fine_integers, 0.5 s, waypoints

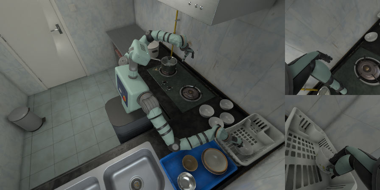R 494 -677 115, 29 -28 -92, 63 -66 40, 0, tips 13 32 104, 18 41 105, 3 44 105. L 530 -25 402, 0 0 -100, -100 0 0, 81, tips 13 10 103, 18 -89 104, 3 -90 105. Base. Camera -180 -696 1061, 25 59 -77, 89 -44 -5
49416,-67659,11487,25533,10272,2328,0,1252,3176,10366,1815,4108,10499,270,4405,10471,53017,-2487,40227,-22188,22191,-20,8060,1269,1031,10332,1783,-8903,10426,347,-8952,10525,0,0,0

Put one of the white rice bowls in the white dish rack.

49376,-67658,8518,25422,10154,2590,0,1638,5387,9358,1577,2373,9553,369,3638,10016,52999,-2471,40237,-22188,22190,-10,8060,1269,1031,10332,1783,-8903,10426,347,-8952,10525,19,-20,7
